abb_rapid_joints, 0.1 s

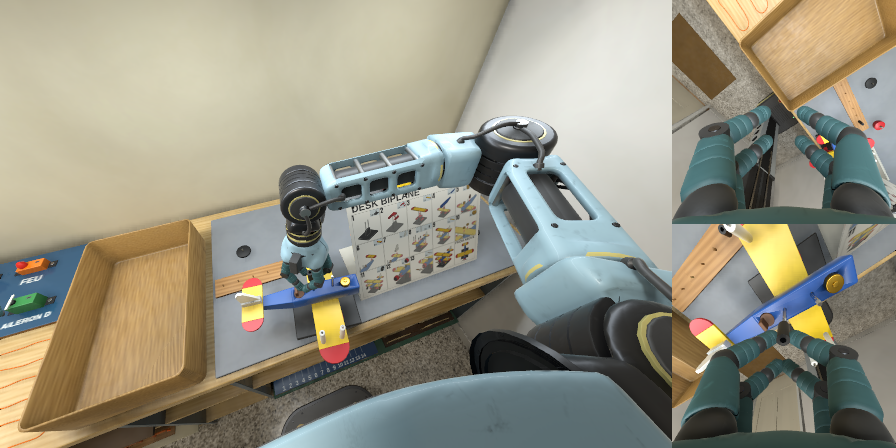R joints 91 34 -98 116 -85 79 28, 359 -50 240, -11 9 -99, -60 -80 -1, 8, tips 19 -13 130, 19 12 130, -19 4 131, -19 -7 131. L joints 114 85 -88 120 -74 112 1, 358 357 416, 0 0 -100, 80 -60 0, 26, tips 19 21 131, 19 -21 131, -19 -21 131, -19 21 131. Torso joints 857. Base. Head -21 50. Camera 125 -25 702, 59 -23 -77, -35 -94 0
T_ROB_R: MoveAbsJ [91.0,34.1,-97.6,116.4,-85.5,79.1,28.4], vmax, fine, tool0;
T_ROB_R: g_MoveTo 8.3;
T_ROB_R: Set_thumb [18.7,-12.9,130.4];
T_ROB_R: Set_index [18.6,11.6,130.3];
T_ROB_R: Set_middle [-18.6,3.6,130.6];
T_ROB_R: Set_ring [-18.6,-7.3,130.9];
T_ROB_L: MoveAbsJ [114.4,84.7,-87.8,119.6,-74.2,111.6,0.9], vmax, fine, tool0;
T_ROB_L: g_MoveTo 26.2;
T_ROB_L: Set_thumb [18.6,21.0,130.6];
T_ROB_L: Set_index [18.6,-21.5,131.0];
T_ROB_L: Set_middle [-18.6,-20.7,131.0];
T_ROB_L: Set_ring [-18.6,20.5,130.7];
Set_torso [856.5];
Set_base [0.0,0.0,0.0];
Set_head [-20.7,50.4];

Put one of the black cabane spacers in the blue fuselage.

T_ROB_R: MoveAbsJ [90.8,34.1,-97.8,116.3,-85.8,78.9,28.3], vmax, fine, tool0;
T_ROB_R: g_MoveTo 0.0;
T_ROB_R: Set_thumb [18.7,-3.7,127.0];
T_ROB_R: Set_index [18.6,-2.9,123.7];
T_ROB_R: Set_middle [-18.6,-11.9,122.3];
T_ROB_R: Set_ring [-18.6,8.7,122.9];
T_ROB_L: MoveAbsJ [114.3,84.7,-87.8,119.6,-74.2,111.6,0.9], vmax, fine, tool0;
T_ROB_L: g_MoveTo 26.4;
T_ROB_L: Set_thumb [18.6,21.8,130.6];
T_ROB_L: Set_index [18.6,-21.2,130.9];
T_ROB_L: Set_middle [-18.6,-20.9,131.0];
T_ROB_L: Set_ring [-18.6,20.1,130.5];
